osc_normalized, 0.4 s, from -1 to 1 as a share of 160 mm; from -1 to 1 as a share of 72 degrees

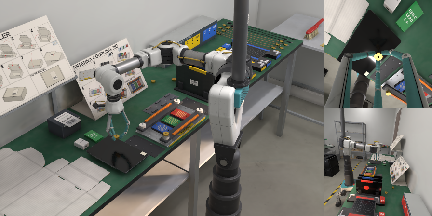R 519 37 79, 0 1 -100, -9 -100 -1, 21, tips 0 -16 200, 14 9 200, -16 9 200. Base. Camera -358 1534 1368, 33 -77 -55, -92 -40 0

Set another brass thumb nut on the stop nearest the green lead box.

[-0.091, -0.359, 0.002, -0.005, 0.001, 0.529, 0.93, 0.000, 0.000, 0.000, 0.000, 0.000, 0.000, 0.000, 0.000, 0.000, 0.000, 0.000, 0.000]
